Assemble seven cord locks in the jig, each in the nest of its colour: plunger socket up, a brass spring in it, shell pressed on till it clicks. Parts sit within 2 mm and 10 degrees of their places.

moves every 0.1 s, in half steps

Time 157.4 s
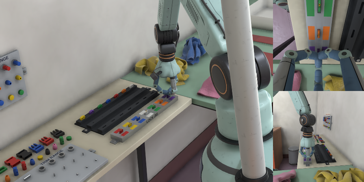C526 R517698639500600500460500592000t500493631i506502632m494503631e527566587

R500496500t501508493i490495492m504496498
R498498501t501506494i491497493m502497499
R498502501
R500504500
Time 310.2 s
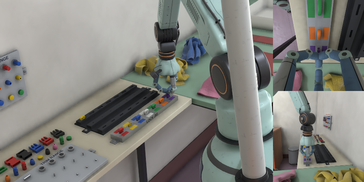C526 R517697638500600500460500592000t500495632i506504632m495504632e527565587

R500516500
R499516498
R499518498i477486476
hold
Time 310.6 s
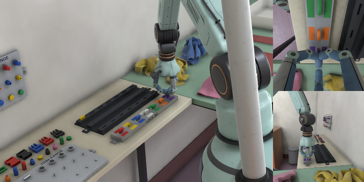C526 R517698638499600501460499592000t500495631i506504631m495504632e527565587

hold
R499512498
R499506498
R500500500
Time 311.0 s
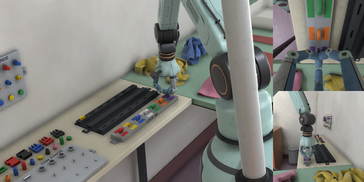C526 R517698638500600500460499592000t500495632i506504632m495504632e527565587

R500494500
hold
hold
hold
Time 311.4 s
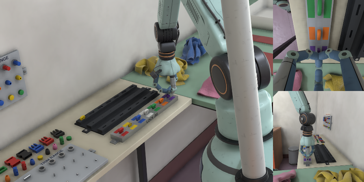C526 R517697638500600500460500592000t500495632i506504632m495504632e527565587

R500496500t500516486i479488478m521487478
R500494500t500505493i490494489m510494489
R497492499501500497500t500492500i504502499m495502498
R492492496t500487501i510505501m490505501
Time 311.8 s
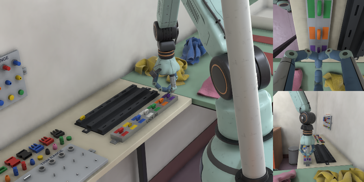C526 R516695638501600501460500592000t500492631i507504630m493504631e527564586

R476494491503498497500
R458496486505498496500m493504502
R435498479505500496500
R418500471505500496500i501501500
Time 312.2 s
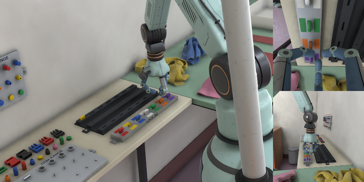C526 R505695634503600504460498591019t500482633i515509633m485509633e522563582

R406500467505498496500
R399500465506498498500
R399500465504500499500
R401500464503500497500
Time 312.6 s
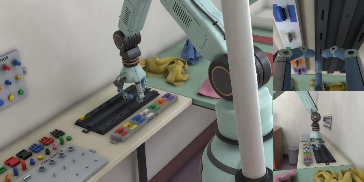C526 R484695626506600508459495591020t500482633i515509633m485509633e510564576

R401500466505498496500
R401500466506498498500
R401500466506498498500
R401500464503498497500
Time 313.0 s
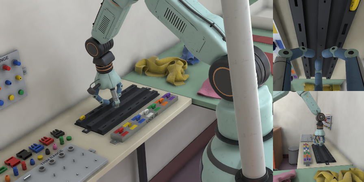C526 R462695619508599512457493590020t500482633i515509633m485509633e500569569

R401502466503500497500
R406506469506500498500
R422512472506498498500
R441516479505498496500
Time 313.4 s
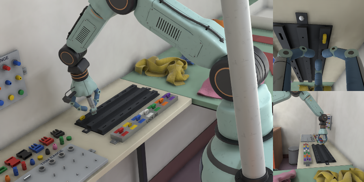C526 R443696612511598515457491590020t500482633i515509633m485509633e490576564

R464520486
R481522493502500499500
R493518498
R498514501
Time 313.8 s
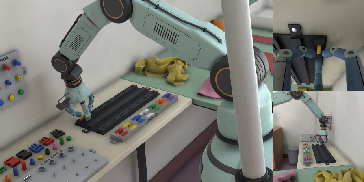C526 R439701611512598517457490590020t500482633i515509633m485509633e486582563

R501510502
hold
R502502499
hold
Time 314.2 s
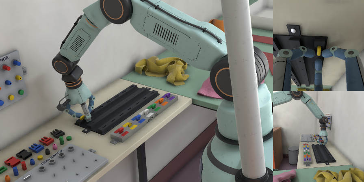C526 R440702611512598517457490590020t500482633i515509633m485509633e486583563

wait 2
Rt500505500i496498500m505497500
hold
Rt500505500i496497500
Rt500505500i496497500m505497500
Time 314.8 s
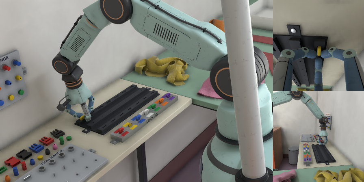C526 R440702611512598517457490590011t500487633i512507633m489507633e486583563

Rt500505500i496497500m505497500
Rt500500499i499500500m505497500
Rt500499499i500500499m505497499
Rt500502499i497498498m501499499
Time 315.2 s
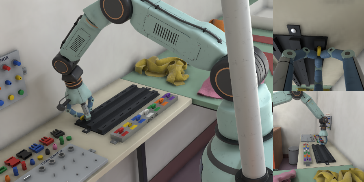C526 R440702611512598517457490590005t500488633i511507633m494503633e486583563

hold
Ri498498499
Rt500502499
hold
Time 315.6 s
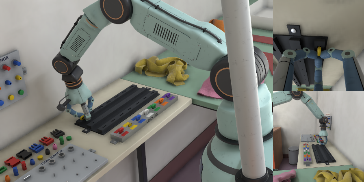C526 R440702611512598517457490590004t500489633i510507633m494503632e486583563

hold
R498492501
R500482500
R502472499
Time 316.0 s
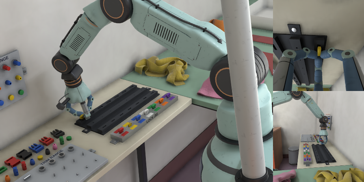C526 R440700611512598517457490590004t500489633i510507633m494503632e486581563

R508468498
R524476490
R542484481
R564492471
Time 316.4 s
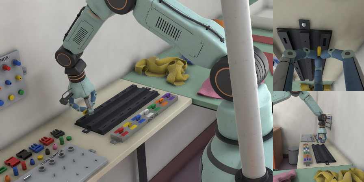C526 R445694609512598517457490590004t500489633i510507633m494503632e489574561

R584498465
R595500462
R598500459
R596500459
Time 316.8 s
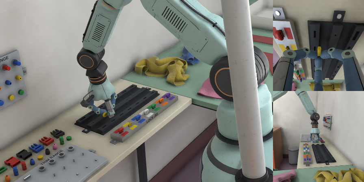C526 R465694601511598517457489589004t500489633i510507633m494503632e497562558

R589502462
R570506470
R552506478
R532504488
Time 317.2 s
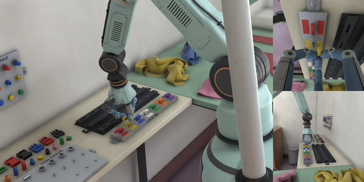C526 R481695594511598517457490590004t500489633i510507633m494503632e502556557

R513504496
hold
hold
hold
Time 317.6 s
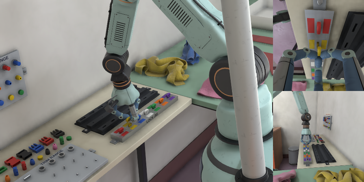C526 R482695593512598517457490590004t500489633i510507633m494503632e503556557

hold
R504500499
R506502498
R504504499
R500506500
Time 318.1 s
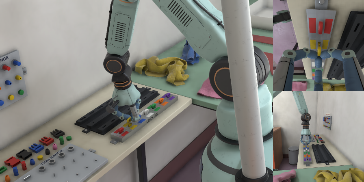C526 R483696593512598517457490590004t500489633i510507633m494503632e503556557

R498508501
R500508500
R500506500
R500504500
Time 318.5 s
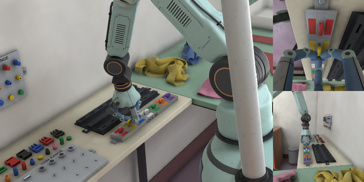C526 R483697593512598517457490590004t500489633i510507633m494503632e502557558

hold
hold
hold
hold
hold
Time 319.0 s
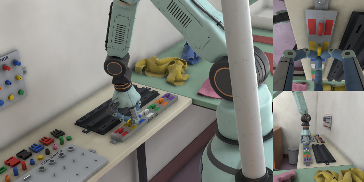C526 R483698593512598517457490590004t500489633i510507633m494503632e502557558

Rt500501500i500499500
Rt500499500i501501500m499501500
Rt500496500i503502500m497502500
Rt500494500i505503500m495503500
